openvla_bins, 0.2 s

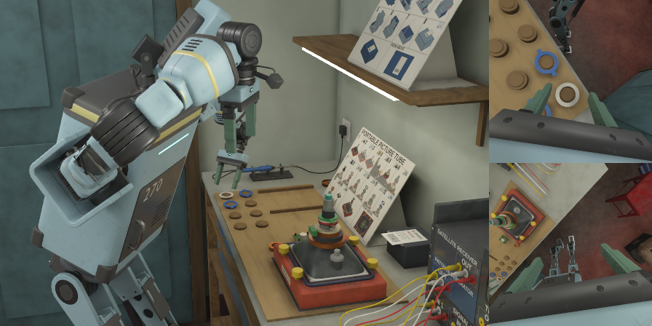R -7 -52 1312, 2 94 34, -34 33 -88, 110. L -70 77 2310, -26 96 -9, -84 -18 52, 69. Base. Camera 926, -2 -94 -34

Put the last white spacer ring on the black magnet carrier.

128 128 128 128 128 128 255 128 135 129 128 126 127 160 128 128 128
